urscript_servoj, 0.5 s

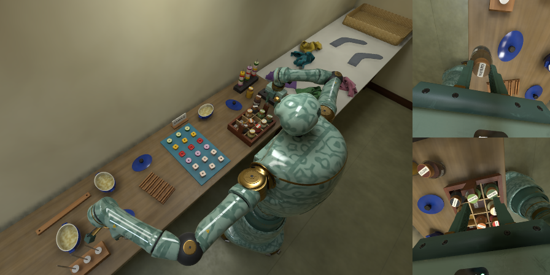R joints 96 78 -80 133 135 -119 4, 349 -326 1036, 1 -1 -100, -100 -2 -1, 48. L joints 79 96 -63 74 131 -123 -78, 318 688 1054, -1 1 -100, 99 -16 -1, 32. Torso joints 328. Base. Camera -35 600 1958, 41 -41 -82, -68 -73 2
servoj([1.6764, 1.3655, -1.4020, 2.3128, 2.3579, -2.0712, 0.0661]) # right
rq_move(144) # right
servoj([1.3778, 1.6709, -1.1082, 1.2944, 2.2865, -2.1387, -1.3623]) # left
rq_move(182) # left
set_torso([0.328])
set_base([0.000, 0.000, 0.0000])

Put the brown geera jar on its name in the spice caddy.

servoj([1.6032, 1.2397, -1.3668, 1.8778, 2.2746, -2.0785, -0.2469]) # right
servoj([1.4046, 1.7118, -1.0828, 1.7495, 2.4161, -2.2030, -0.8201]) # left
rq_move(254) # left
